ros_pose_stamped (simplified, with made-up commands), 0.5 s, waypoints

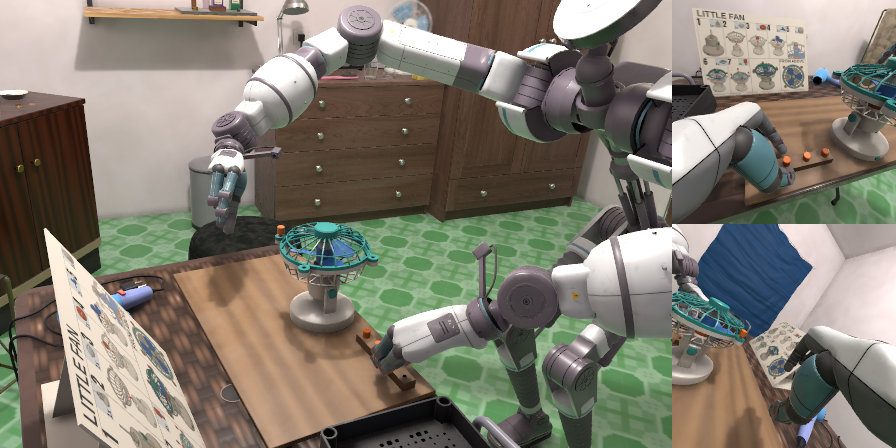R 934 -175 872, 28 49 -82, 41 71 57, 38, tips 21 18 153, 21 98 154, 9 54 93. L 773 212 760, 1 -57 -82, -100 -1 0, 14, tips 21 -34 153, 23 -82 155, 9 -54 93. Base. Camera 1246 836 1338, -45 -80 -40, -88 47 5
right_pose: {position: {x: 0.9345, y: -0.1747, z: 0.8715}, orientation: {x: 0.245, y: 0.923, z: 0.287, w: 0.073}}
right_gripper: {position: 0.0379}
right_thumb: {thumb_x: 0.0211, thumb_y: 0.0179, thumb_z: 0.1532}
right_index: {index_x: 0.0214, index_y: 0.0981, index_z: 0.1543}
right_middle: {middle_x: 0.0087, middle_y: 0.0543, middle_z: 0.0926}
left_pose: {position: {x: 0.7732, y: 0.2116, z: 0.7598}, orientation: {x: 0.678, y: -0.672, z: 0.211, w: 0.209}}
left_gripper: {position: 0.0139}
left_thumb: {thumb_x: 0.0215, thumb_y: -0.0338, thumb_z: 0.1531}
left_index: {index_x: 0.0229, index_y: -0.0823, index_z: 0.1549}
left_middle: {middle_x: 0.0089, middle_y: -0.0541, middle_z: 0.0928}
base: {forward: 0.0000, left: 0.0000, turn_left: 0.000}

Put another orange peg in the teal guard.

right_pose: {position: {x: 0.9343, y: -0.1749, z: 0.8718}, orientation: {x: 0.245, y: 0.923, z: 0.287, w: 0.073}}
right_gripper: {position: 0.0381}
right_thumb: {thumb_x: 0.0211, thumb_y: 0.0180, thumb_z: 0.1533}
right_middle: {middle_x: 0.0087, middle_y: 0.0548, middle_z: 0.0929}
left_pose: {position: {x: 0.7726, y: 0.2109, z: 0.7598}, orientation: {x: 0.678, y: -0.671, z: 0.212, w: 0.212}}
left_gripper: {position: 0.0000}
left_thumb: {thumb_x: 0.0216, thumb_y: -0.0437, thumb_z: 0.1527}
left_index: {index_x: 0.0245, index_y: -0.0728, index_z: 0.1550}
left_middle: {middle_x: 0.0089, middle_y: -0.0547, middle_z: 0.0922}
